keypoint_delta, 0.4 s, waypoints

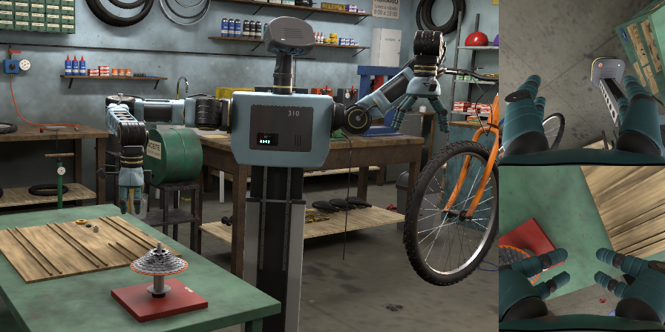R -305 420 1546, 0 100 -1, -13 1 99, 33, tips 19 -24 110, 19 25 110, -19 25 110, -19 -24 110. L 470 151 1581, 0 100 0, -100 0 3, 112, tips 19 66 131, 19 -66 131, -19 -66 131, -19 66 131. Base. Camera 595, 1 17 98, 100 -4 0

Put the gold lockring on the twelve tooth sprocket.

R419535637483501498516500507t500500500i500499500m500500500r500500500 L500500500 B500500500
